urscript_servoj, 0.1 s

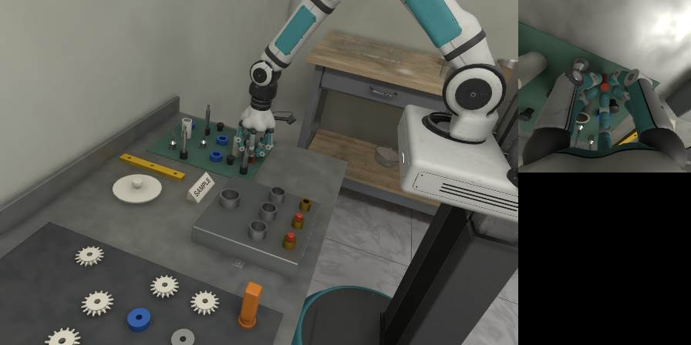R joints 10 42 110 0 28 -67, 546 -82 45, 0 0 -100, 55 84 0, 23, tips 0 -20 147, 19 -6 146, 11 16 146, -12 16 147, -19 -6 146. Torso joints 734. Base. Camera 329 923 638, 15 -82 -54, -95 -27 15
servoj([0.1694, 0.7402, 1.9118, 0.0011, 0.4899, -1.1631])
rq_move(217)
set_thumb([0.000, -0.020, 0.147])
set_index([0.019, -0.006, 0.146])
set_middle([0.011, 0.016, 0.146])
set_ring([-0.012, 0.016, 0.147])
set_little([-0.019, -0.006, 0.146])
set_torso([0.734])
set_base([0.000, 0.000, 0.0000])

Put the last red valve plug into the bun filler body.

servoj([0.1694, 0.7476, 1.9137, 0.0036, 0.4751, -1.1653])
rq_move(216)
set_index([0.019, -0.007, 0.147])
set_middle([0.012, 0.016, 0.147])
set_little([-0.019, -0.007, 0.146])
